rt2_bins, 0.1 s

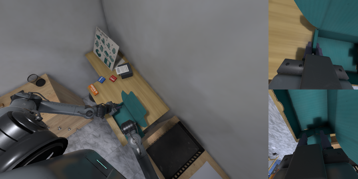R 214 80 80, 0 0 -100, 94 -35 0, 47. L 303 266 41, 55 -18 -82, -34 -94 -2, 14. Base. Head 35 68. Camera 207 33 941, 31 22 -93, 57 -82 0

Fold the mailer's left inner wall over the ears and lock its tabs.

0 128 128 128 128 128 128 126 128 128 126 128 128 128 254 128 128 128 128 128
